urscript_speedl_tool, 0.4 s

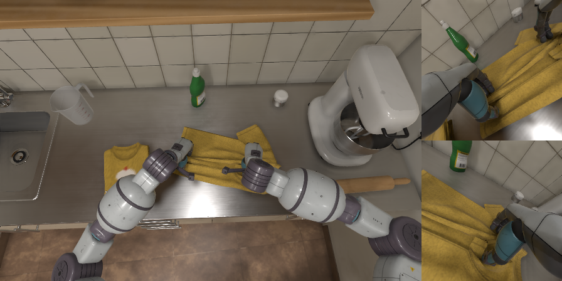R 151 918 307, 0 100 -2, 26 2 97, 68, tips 22 14 154, 29 103 155, 6 103 154. L -105 919 324, 0 100 -3, -26 -3 -96, 41, tips 21 -28 153, 30 -89 154, 6 -91 154. Camera 941, 0 91 41, 100 0 0

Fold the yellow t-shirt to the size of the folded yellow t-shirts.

speedl(in_tool([-0.001, 0.000, -0.047, 0.00, 0.00, 0.00]), a=5) # right
rq_move(109) # right
set_thumb([0.000, 0.000, 0.000]) # right
set_index([0.000, 0.000, 0.000]) # right
set_middle([0.000, 0.000, 0.000]) # right
speedl(in_tool([0.001, 0.001, -0.049, 0.00, 0.00, 0.00]), a=5) # left
rq_move(165) # left
set_thumb([0.000, 0.000, 0.000]) # left
set_index([0.000, 0.000, 0.000]) # left
set_middle([0.000, 0.000, 0.000]) # left
